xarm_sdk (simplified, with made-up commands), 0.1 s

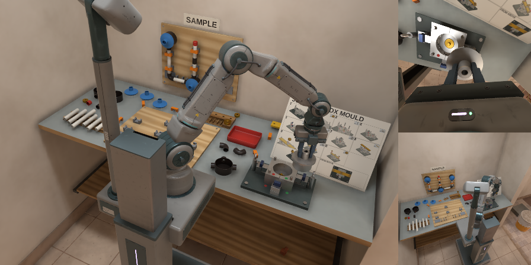R 359 -417 1035, 0 0 -100, 38 -92 0, 32. Base. Camera -770 -467 1868, 74 33 -58, 43 -90 4
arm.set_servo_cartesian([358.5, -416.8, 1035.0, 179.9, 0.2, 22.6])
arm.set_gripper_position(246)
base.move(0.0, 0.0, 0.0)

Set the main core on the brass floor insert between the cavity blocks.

arm.set_servo_cartesian([364.5, -365.9, 1023.2, 179.8, 0.2, 28.5])
arm.set_gripper_position(157)
base.move(0.1, 0.0, 0.0)
